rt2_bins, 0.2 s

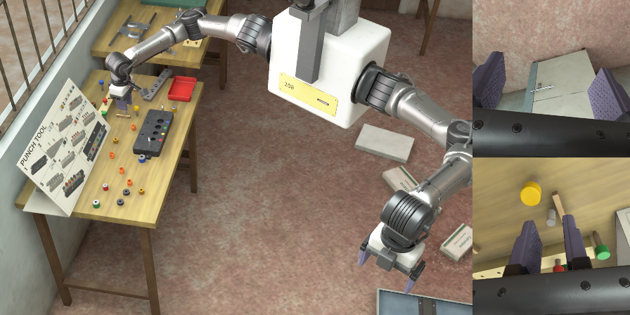R 253 -666 58, 0 0 -100, 94 33 0, 27. L 577 511 436, 0 0 -100, 0 100 0, 94. Base. Camera 1327 685 1428, -57 -44 -70, -62 78 2

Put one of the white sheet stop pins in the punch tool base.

0 128 128 111 128 128 128 183 128 128 128 128 128 128 0 128 128 128
